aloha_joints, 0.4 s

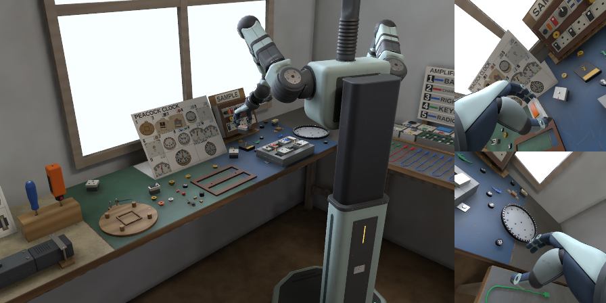R joints 126 28 -4 126 -6 37 -31, 439 -278 114, 0 1 -100, 100 0 0, 54, tips 13 6 104, 20 72 105, 6 73 105, -8 34 55. L joints 132 13 24 134 55 22 51, 418 255 184, -1 1 -100, -77 -64 0, 40, tips 13 -12 105, 20 -64 106, 6 -64 106, -8 -36 47. Torso joints 816. Base. Camera -1175 841 800, 87 -28 -40, -31 -95 -2
[2.302, 0.232, 0.423, 2.342, 0.960, 0.385, 0.894, 0.49, 0.013, -0.012, 0.105, 0.020, -0.064, 0.106, 0.006, -0.064, 0.106, -0.008, -0.036, 0.047, 2.197, 0.485, -0.062, 2.193, -0.099, 0.642, -0.535, 0.67, 0.013, 0.006, 0.104, 0.020, 0.072, 0.105, 0.006, 0.073, 0.105, -0.008, 0.034, 0.055, 0.816, 0.000, 0.000, 0.000]

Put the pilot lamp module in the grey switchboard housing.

[2.147, -0.051, 0.591, 2.185, 0.981, 0.351, 0.964, 0.31, 0.014, -0.033, 0.101, 0.019, -0.054, 0.104, 0.005, -0.054, 0.103, -0.008, -0.036, 0.047, 2.194, 0.485, -0.061, 2.191, -0.099, 0.642, -0.535, 0.67, 0.013, 0.006, 0.104, 0.020, 0.073, 0.105, 0.006, 0.072, 0.105, -0.008, 0.034, 0.055, 0.816, 0.000, 0.000, 0.000]
